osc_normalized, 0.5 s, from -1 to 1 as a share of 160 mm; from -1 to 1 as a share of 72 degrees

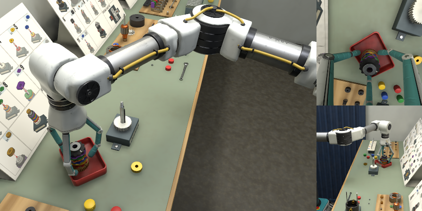R 683 28 26, 0 0 -100, -98 18 0, 58, tips 0 -36 200, 30 17 199, -31 18 200. Base. Camera 377 392 643, 19 -70 -68, -95 -31 5

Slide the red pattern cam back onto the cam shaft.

[-0.003, 0.003, 0.004, 0.000, 0.000, 0.000, 0.59, 0.000, 0.074, 0.000, -0.061, -0.031, 0.004, 0.066, -0.040, 0.000, 0.000, 0.000, 0.000]
